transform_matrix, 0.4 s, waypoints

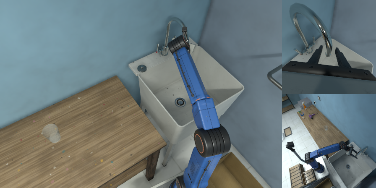R 933 -344 545, 49 -61 -62, -78 -63 0, 56. Camera 117 361 1511, 51 -25 -82, -42 -91 2
matrix: 0.389 -0.778 0.494 0.933 -0.482 -0.628 -0.610 -0.344 0.785 -0.001 -0.619 0.545; gripper: 0.056

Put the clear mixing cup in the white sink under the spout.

matrix: 0.389 -0.778 0.493 0.928 -0.483 -0.628 -0.610 -0.337 0.784 -0.001 -0.620 0.550; gripper: 0.065
